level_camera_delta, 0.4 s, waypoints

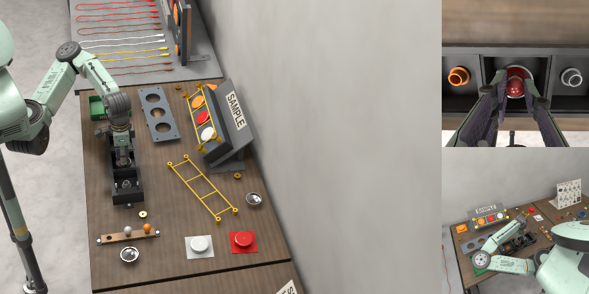R -263 1364 1334, 0 100 0, 23 0 -97, 22. Base. Camera 1423, 4 70 72, 100 -6 0

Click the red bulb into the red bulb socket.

R500517500500501501492 B500500500
